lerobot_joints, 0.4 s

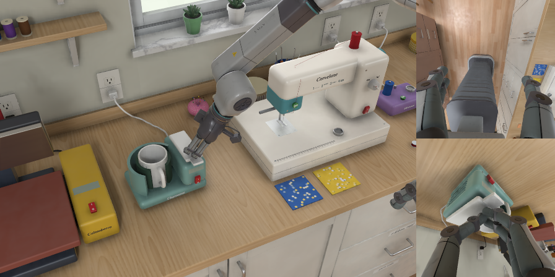R joints -56 122 0 72 -68 18 129, 534 -677 152, 40 -30 -87, 60 80 0, 0, tips 0 -6 144, 12 2 145, -12 3 146. L joints 103 12 -85 85 -78 98 -16, 411 -67 450, 0 0 -100, 0 -100 0, 126, tips 0 75 145, 12 -74 147, -12 -74 147. Torso joints 435. Camera 837 142 958, -30 -69 -66, -91 41 -2
{"right_j1.pos": -56.0, "right_j2.pos": 122.1, "right_j3.pos": 0.3, "right_j4.pos": 72.2, "right_j5.pos": -68.2, "right_j6.pos": 18.4, "right_j7.pos": 129.2, "right_grip.pos": 0, "right_thumb_x.pos": 0.0, "right_thumb_y.pos": -6.2, "right_thumb_z.pos": 143.7, "right_index_x.pos": 11.5, "right_index_y.pos": 2.4, "right_index_z.pos": 144.7, "right_middle_x.pos": -11.5, "right_middle_y.pos": 2.9, "right_middle_z.pos": 145.9, "left_j1.pos": 103.1, "left_j2.pos": 12.0, "left_j3.pos": -85.3, "left_j4.pos": 84.9, "left_j5.pos": -77.9, "left_j6.pos": 98.4, "left_j7.pos": -15.7, "left_grip.pos": 100, "left_thumb_x.pos": 0.0, "left_thumb_y.pos": 75.1, "left_thumb_z.pos": 145.4, "left_index_x.pos": 11.5, "left_index_y.pos": -74.0, "left_index_z.pos": 146.6, "left_middle_x.pos": -11.5, "left_middle_y.pos": -74.0, "left_middle_z.pos": 146.6, "t1.pos": 435.5}

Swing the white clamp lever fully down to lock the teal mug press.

{"right_j1.pos": -34.1, "right_j2.pos": 123.0, "right_j3.pos": -12.1, "right_j4.pos": 83.0, "right_j5.pos": -72.7, "right_j6.pos": 24.1, "right_j7.pos": 132.4, "right_grip.pos": 98, "right_thumb_x.pos": 0.0, "right_thumb_y.pos": -73.5, "right_thumb_z.pos": 146.3, "right_index_x.pos": 11.5, "right_index_y.pos": 70.9, "right_index_z.pos": 148.9, "right_middle_x.pos": -11.5, "right_middle_y.pos": 71.2, "right_middle_z.pos": 147.3, "left_j1.pos": 103.2, "left_j2.pos": 12.5, "left_j3.pos": -85.2, "left_j4.pos": 85.5, "left_j5.pos": -77.9, "left_j6.pos": 98.4, "left_j7.pos": -15.5, "left_grip.pos": 100, "left_thumb_x.pos": 0.0, "left_thumb_y.pos": 75.1, "left_thumb_z.pos": 145.4, "left_index_x.pos": 11.5, "left_index_y.pos": -74.0, "left_index_z.pos": 146.6, "left_middle_x.pos": -11.5, "left_middle_y.pos": -74.0, "left_middle_z.pos": 146.6, "t1.pos": 435.6}
